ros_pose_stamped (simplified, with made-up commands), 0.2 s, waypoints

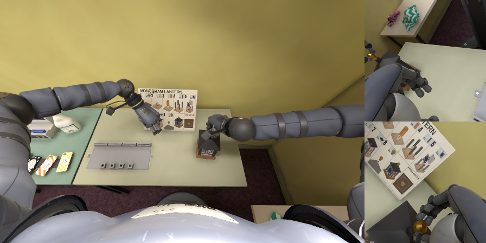R 428 -121 206, 0 1 -100, 96 28 0, 16, tips 15 29 124, 24 59 125, 7 59 125, -10 40 59, -21 39 54. L 452 165 177, 1 0 -100, 56 83 0, 39, tips 15 -20 124, 24 -74 126, 6 -74 125, -10 -40 66, -21 -39 59. Base. Camera 120 2 756, 55 2 -83, 4 -100 0
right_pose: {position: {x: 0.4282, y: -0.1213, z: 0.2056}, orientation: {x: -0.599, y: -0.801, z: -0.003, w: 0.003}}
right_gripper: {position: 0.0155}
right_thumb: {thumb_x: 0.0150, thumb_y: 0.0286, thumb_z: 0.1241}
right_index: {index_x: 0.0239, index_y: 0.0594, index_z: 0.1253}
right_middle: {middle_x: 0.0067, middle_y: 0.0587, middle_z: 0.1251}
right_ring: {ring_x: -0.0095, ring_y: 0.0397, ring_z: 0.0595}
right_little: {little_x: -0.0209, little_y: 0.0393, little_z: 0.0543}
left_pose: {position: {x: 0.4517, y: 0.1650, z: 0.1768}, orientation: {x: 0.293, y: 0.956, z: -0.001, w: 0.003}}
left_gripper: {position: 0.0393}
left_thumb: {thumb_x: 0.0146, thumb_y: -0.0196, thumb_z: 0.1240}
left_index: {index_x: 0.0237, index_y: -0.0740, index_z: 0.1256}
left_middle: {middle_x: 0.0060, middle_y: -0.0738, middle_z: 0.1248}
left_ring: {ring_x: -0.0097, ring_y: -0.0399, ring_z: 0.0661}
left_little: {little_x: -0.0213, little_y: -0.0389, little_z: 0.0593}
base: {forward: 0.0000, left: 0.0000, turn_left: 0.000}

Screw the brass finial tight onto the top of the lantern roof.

right_pose: {position: {x: 0.4292, y: -0.1214, z: 0.2024}, orientation: {x: -0.708, y: -0.706, z: 0.003, w: 0.003}}
right_gripper: {position: 0.0006}
right_thumb: {thumb_x: 0.0159, thumb_y: 0.0400, thumb_z: 0.1207}
right_index: {index_x: 0.0229, index_y: 0.0544, index_z: 0.1237}
right_middle: {middle_x: 0.0063, middle_y: 0.0528, middle_z: 0.1227}
right_ring: {ring_x: -0.0096, ring_y: 0.0409, ring_z: 0.0572}
right_little: {little_x: -0.0207, little_y: 0.0397, little_z: 0.0528}
left_pose: {position: {x: 0.4525, y: 0.1651, z: 0.1762}, orientation: {x: 0.293, y: 0.956, z: -0.002, w: 0.003}}
left_thumb: {thumb_x: 0.0147, thumb_y: -0.0197, thumb_z: 0.1240}
left_index: {index_x: 0.0236, index_y: -0.0738, index_z: 0.1256}
left_middle: {middle_x: 0.0060, middle_y: -0.0739, middle_z: 0.1248}
left_little: {little_x: -0.0211, little_y: -0.0389, little_z: 0.0594}
